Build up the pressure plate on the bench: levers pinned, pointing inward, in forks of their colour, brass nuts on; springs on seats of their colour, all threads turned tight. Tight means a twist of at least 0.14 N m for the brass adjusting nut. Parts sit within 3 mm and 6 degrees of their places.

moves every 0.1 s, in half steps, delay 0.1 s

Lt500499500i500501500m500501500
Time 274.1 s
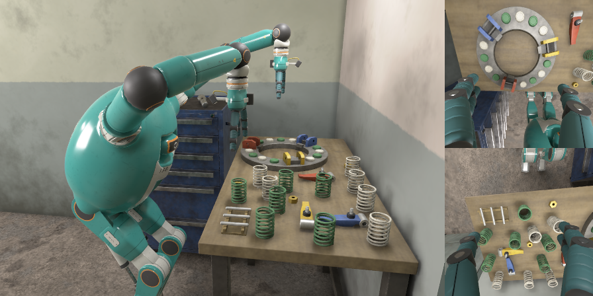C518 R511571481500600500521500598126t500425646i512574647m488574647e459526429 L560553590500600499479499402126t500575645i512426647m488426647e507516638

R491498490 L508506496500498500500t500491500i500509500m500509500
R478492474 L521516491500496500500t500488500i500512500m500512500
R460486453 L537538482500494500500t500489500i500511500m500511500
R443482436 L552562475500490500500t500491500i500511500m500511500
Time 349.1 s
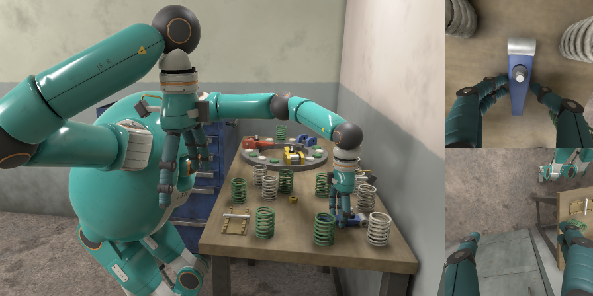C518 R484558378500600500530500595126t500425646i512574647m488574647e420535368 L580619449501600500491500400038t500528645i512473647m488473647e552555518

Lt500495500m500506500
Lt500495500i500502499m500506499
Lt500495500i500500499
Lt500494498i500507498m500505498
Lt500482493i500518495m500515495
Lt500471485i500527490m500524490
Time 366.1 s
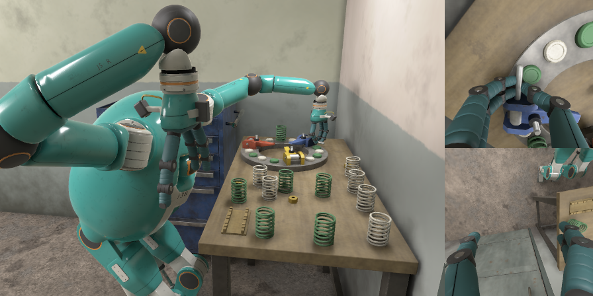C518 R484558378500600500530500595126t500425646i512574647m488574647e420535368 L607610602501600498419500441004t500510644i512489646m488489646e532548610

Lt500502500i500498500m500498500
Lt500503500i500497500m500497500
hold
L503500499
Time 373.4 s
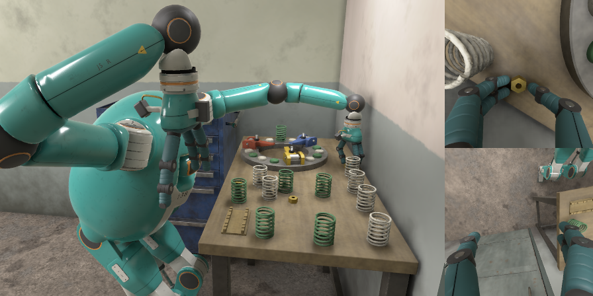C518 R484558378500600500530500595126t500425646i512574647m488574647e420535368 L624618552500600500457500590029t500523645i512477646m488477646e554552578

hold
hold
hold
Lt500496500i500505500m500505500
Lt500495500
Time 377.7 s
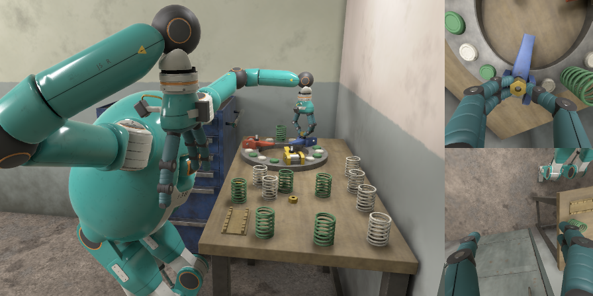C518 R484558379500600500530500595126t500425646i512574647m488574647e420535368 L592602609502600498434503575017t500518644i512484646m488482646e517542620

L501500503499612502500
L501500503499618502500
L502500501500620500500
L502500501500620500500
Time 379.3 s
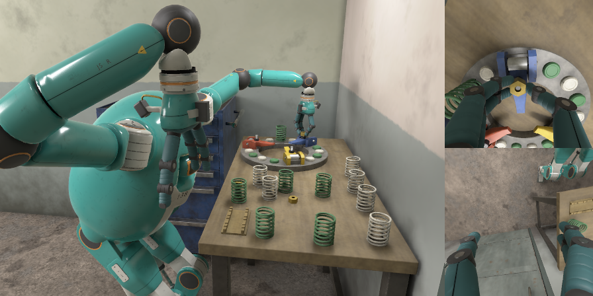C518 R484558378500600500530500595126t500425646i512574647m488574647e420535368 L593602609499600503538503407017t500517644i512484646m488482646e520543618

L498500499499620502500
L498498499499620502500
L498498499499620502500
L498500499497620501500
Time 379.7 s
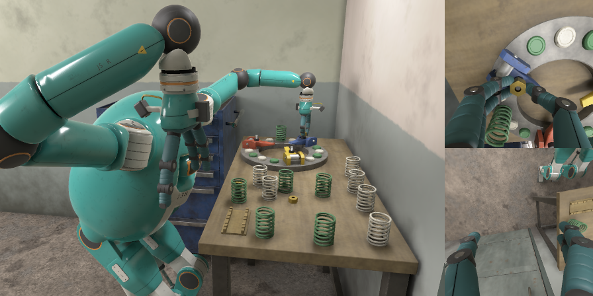C518 R484558378500600500530500595126t500425646i512574647m488574647e420535368 L592602608501600503451503413017t500518644i512484646m488482646e518543619

L497500501498618499500
L497498501500606500500
L497498501500588500500
L500500500499552502500
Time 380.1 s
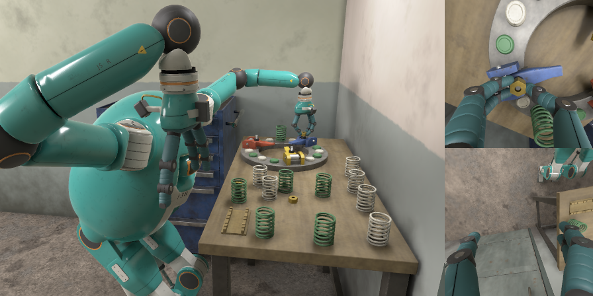C518 R484558379500600500530500595126t500425646i512574647m488574647e420535368 L592602609503600501402503479017t500518644i512484646m488482646e517542620

hold
hold
Lt500478489i500516493m500522490
Lt500483492i500512495m500517493
Lt500494498i500504499m500506498
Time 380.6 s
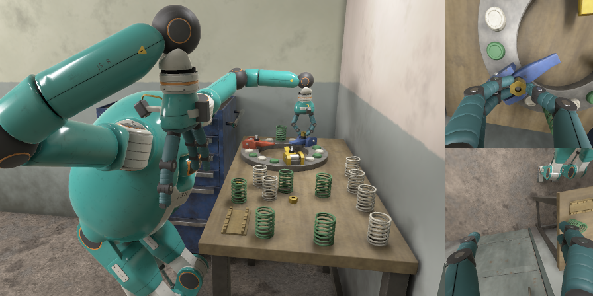C518 R484558379500600500530500595126t500425646i512574647m488574647e420535368 L592602609503600500400503502017t500518644i512484645m488482646e517542620

L498500499500502500500t500501500i500499500m500499500
Lt500502500i500498500m500498500
L500500500t500503500i500497500m500497500
Lt500503500i500497500
Lm500498500
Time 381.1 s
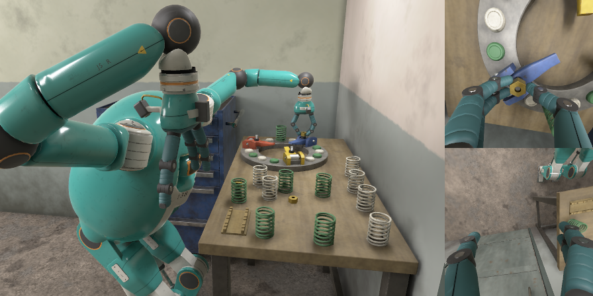C518 R484558378500600500530500595126t500425646i512574647m488574647e420535368 L592602608503600500400503503023t500520644i512482646m488479646e517542620

Lt500501500m500499500
L500500500500496500500t500501500i500497500m500499500
L502498501501478503500t500502500m500499500
L502498501500454504500t500502501i500497501
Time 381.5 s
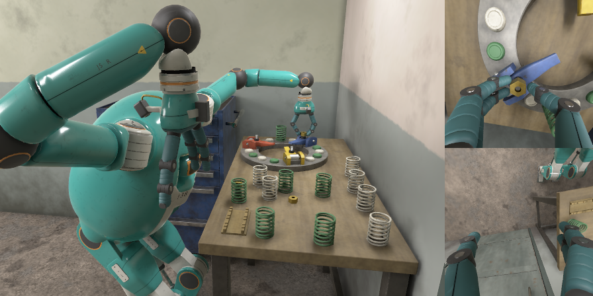C518 R484558378500600500530500595126t500425646i512574647m488574647e420535368 L592602609503600500400503502027t500522644i512479646m488478646e517542620

L502500501499420504500t500502501m500499500
L502500501499394502500
L500500500500384500500
L500500500501380498500
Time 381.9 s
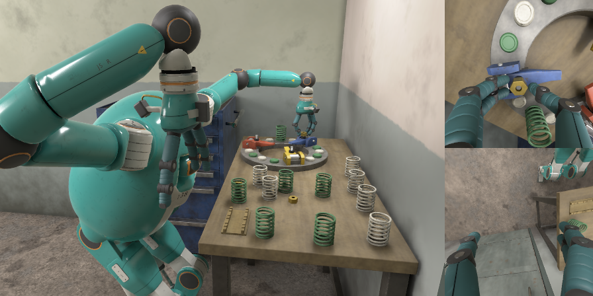C518 R484558378500600500530500595126t500425646i512574647m488574647e420535368 L592602609500600500414500449031t500525645i512476647m488477646e519543619

L500500500501380498500
L503500499500380500500
L502500501500380500500
L500500500503380499500
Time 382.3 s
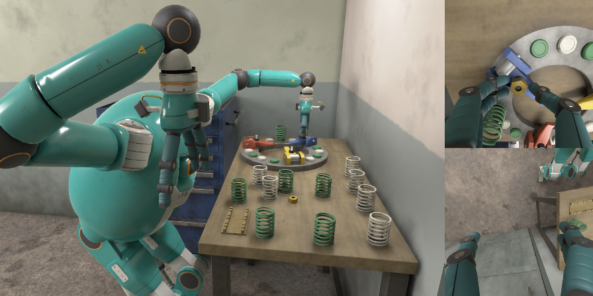C518 R484558378500600500530500595126t500425646i512574647m488574647e420535368 L593602609500600500485500401031t500525645i512476647m488476646e519543619

L500500500503380499500
L500500500500380500500
L502500501500380500500
L502500501501380498500
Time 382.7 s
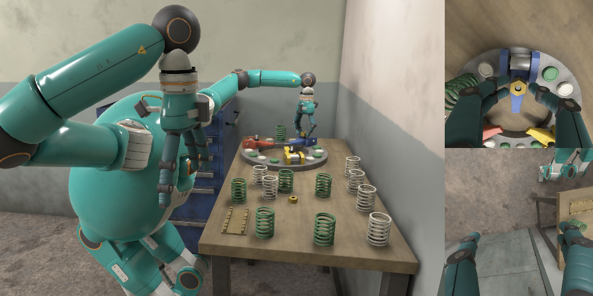C518 R484558378500600500530500595126t500425646i512574647m488574647e420535368 L593602609500600500568500427031t500525645i512476647m488476646e519543619

L499500502501382498500
L499500502501382498500
L500500500501380498500
L500500500500380500500
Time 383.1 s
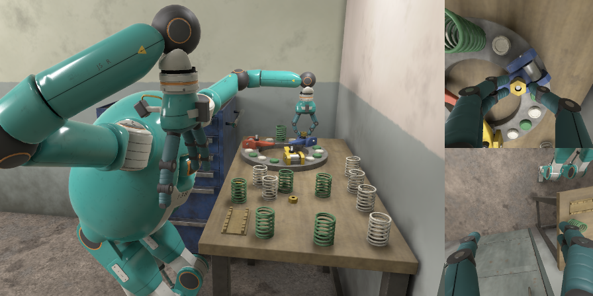C518 R484558378500600500530500595126t500425646i512574647m488574647e420535368 L593602609500600500600500506031t500525645i512476647m488476646e519544619

L499500502500380500500
L499500502500380500500
L500500500501380498500
L500500500501380498500e500492496
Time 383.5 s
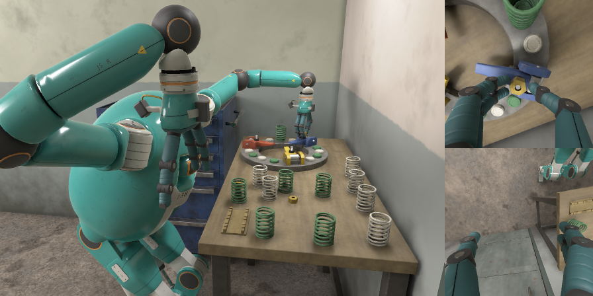C518 R484558378500600500530500595126t500425646i512574647m488574647e420535368 L593602609500600500557500582031t500525645i512476647m488476646e519544619

L498500499500380500500
L498498499500376500500
L497502501500404500500
L500500500500436500500
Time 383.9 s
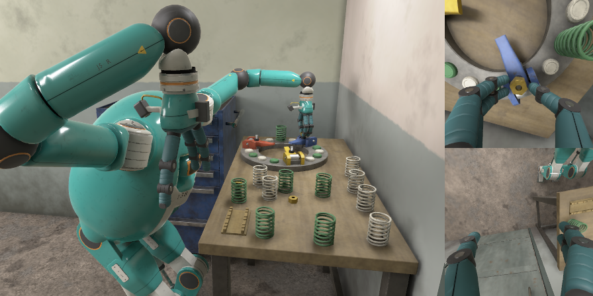C518 R484558378500600500530500595126t500425646i512574647m488574647e420535368 L592602609500600500473500596031t500525645i512476647m488476646e519543619

L500500500500466500500
hold
L500500500
hold
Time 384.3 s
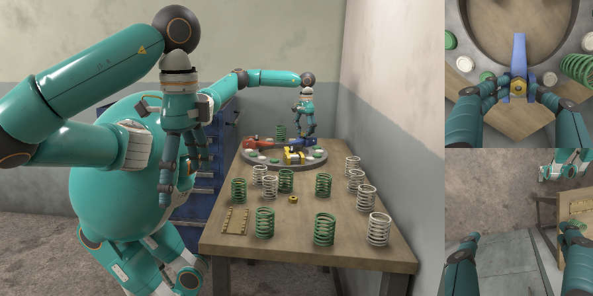C518 R484558378500600500530500595126t500425646i512574647m488574647e420535368 L592602609500600500446500584031t500525645i512476647m488476646e519543619

Lt500496500i500505500m500504500
Lt500495500i500506500
Lt500495500m500504500
Lt500496500i500504500m500504500
Lt500495498i500505498m500503499
Lt500487495i500511496m500509497
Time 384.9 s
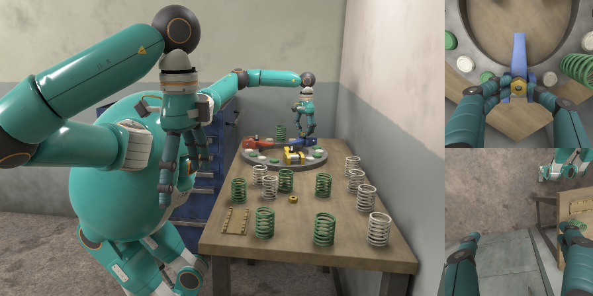C518 R484558378500600500530500595126t500425646i512574647m488574647e420535368 L592602609500600500446500584022t500520646i512481647m488481646e519543619

L500500500500504500500t500481491i500516493m500514494
L500500500500522500500t500481492i500516494
L500500500500546500500t500480491i500517493m500514495
L500500500500578500500t500480491m500514495
L500500500500604500500i500518493
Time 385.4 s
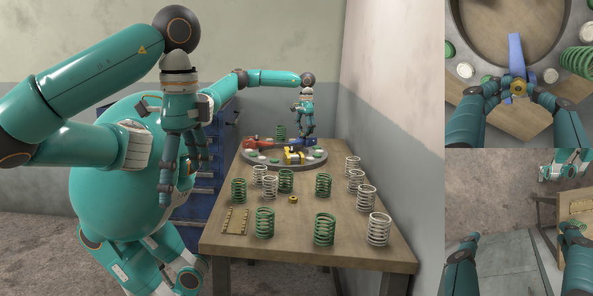C518 R484558379500600500530500595126t500425646i512574647m488574647e420535368 L592602609500600500461500592018t500518645i512482646m488483645e518543619

L500500500499616502500i500517494
L500500500499620502500t500479491i500518494m500515495
L500500500500620500500t500476489i500520492m500517494
L501500498500620500500t500474487i500522491m500519493
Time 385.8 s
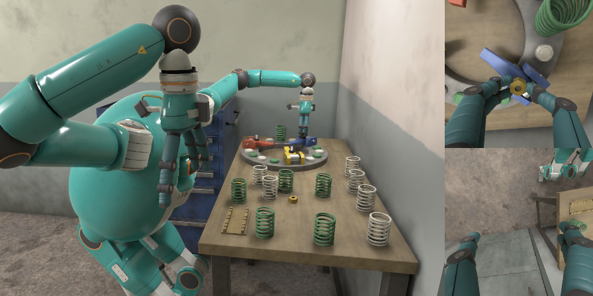C518 R484558378500600500530500595126t500425646i512574647m488574647e420535368 L593602609500600500541500591018t500518644i512483646m488483645e519543619

L501500498499620502500m500520492
L500500500499620502500m500519493
L500500500500620500500t500476488i500521491m500518493
L498500499500620500500
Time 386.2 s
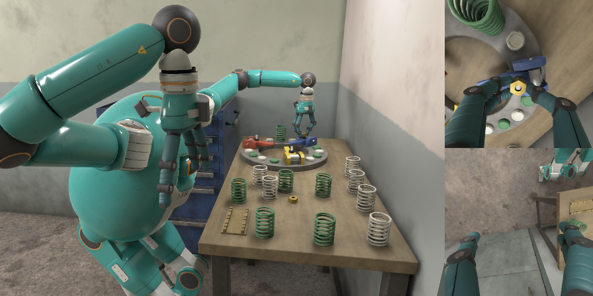C518 R484558378500600500530500595126t500425646i512574647m488574647e420535368 L593602609499600500597501525018t500518644i512483646m488483646e519543619

L498500499499620502500t500477489i500520492m500517493
L500500500499620502500
L500500500500620500500i500519492
L498500499498620499500t500478490m500516494
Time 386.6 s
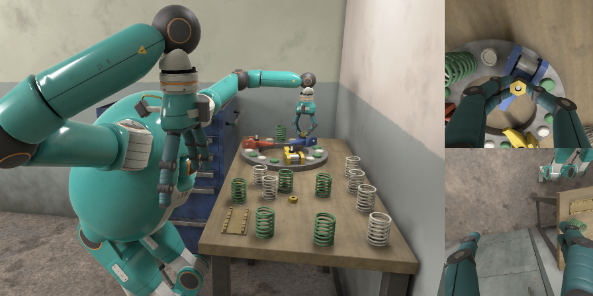C518 R484558378500600500530500595126t500425646i512574647m488574647e420535368 L593602609499600500580501440018t500518644i512483646m488483646e519544619

L498500499499620502500
L500500500499620502500
L500500500499620502500
L500500500499620502500
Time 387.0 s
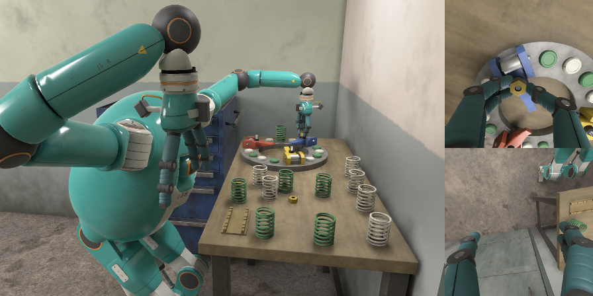C518 R484558378500600500530500595126t500425646i512574647m488574647e420535368 L592602609500600500503500400018t500518644i512483646m488483646e519544619

L500500500499620502500e499494497
L500500500497620501500
L500500500497620501500
L497500501500614500500
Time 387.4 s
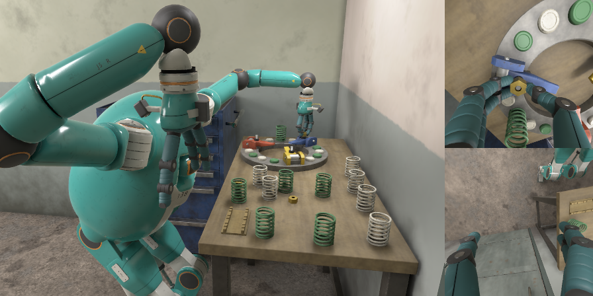C518 R484558378500600500530500595126t500425646i512574647m488574647e419534368 L592602609500600500424500435018t500518644i512483646m488483646e519543619

L499500502500592500500
L500500500499564502500
L500500500499534502500
hold
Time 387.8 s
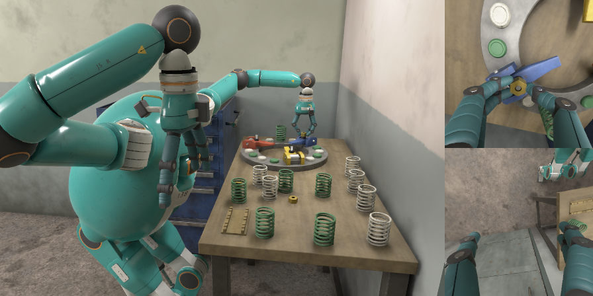C518 R484558378500600500530500595126t500425646i512574647m488574647e419534368 L592602609500600500400500493018t500518644i512483646m488483646e518543619

hold
Lt500483493i500514495m500512496
Lt500494498i500505499m500504499
Lt500501500i500499500m500499500
Lt500502500i500498500m500498500
Lt500503500i500497500m500497500
